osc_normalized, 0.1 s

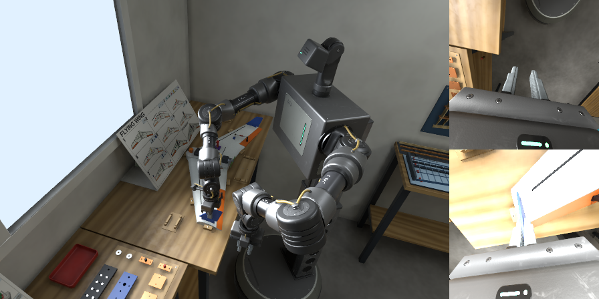R 472 30 69, 0 0 -100, -54 -84 0, 3. L 404 290 171, 0 0 -100, -83 56 -1, 26. Base. Camera 672 842 1116, -23 -75 -62, -96 26 4

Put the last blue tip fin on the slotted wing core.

[0.000, 0.000, -0.011, 0.000, 0.000, 0.000, 1.00, 0.000, 0.000, 0.000, 0.000, 0.000, 0.000, 0.52, 0.000, 0.000, 0.000]
